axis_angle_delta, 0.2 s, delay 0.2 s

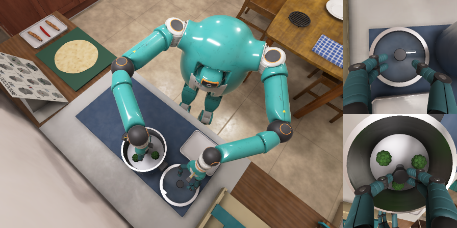R 581 -178 177, -2 -1 -100, -99 -11 2, 27, tips 0 -22 145, 12 22 146, -12 22 146. L 636 45 93, 41 -23 -88, -47 -88 1, 51, tips 0 34 145, 12 -33 147, -12 -33 147. Base. Camera 731 -32 1028, -39 -10 -92, -33 94 4

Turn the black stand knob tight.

right position: 0.0 -0.1 0.0; rotation: 0.01 0.00 -1.00 55.0; gripper: 1.2; thumb: 0.0 2.4 -1.0; index: 0.0 -1.9 -0.6; middle: 0.0 -1.8 -0.6
left position: 0.0 0.0 0.0; gripper: 5.1; thumb: 0.0 0.0 0.0; index: 0.0 0.0 0.0; middle: 0.0 -0.1 0.0
base: 0.0 0.0 0.0
